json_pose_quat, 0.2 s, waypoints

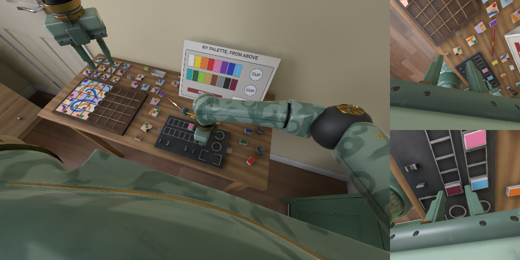R 364 65 41, 1 0 -100, 100 -1 1, 37. L 392 411 297, -1 0 -100, 65 -76 0, 44. Base. Camera 117 21 583, 44 15 -88, 31 -95 0
{"right": {"position": [0.364, 0.065, 0.041], "rotation": [0.002, 0.710, 0.704, 0.002], "gripper": 0.037}, "left": {"position": [0.392, 0.411, 0.297], "rotation": [0.000, 0.939, 0.344, -0.005], "gripper": 0.044}, "base": [0.000, 0.000, 0.000]}

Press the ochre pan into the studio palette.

{"right": {"position": [0.378, 0.034, 0.049], "rotation": [-0.007, 0.732, 0.682, 0.012]}, "left": {"position": [0.392, 0.410, 0.297]}}
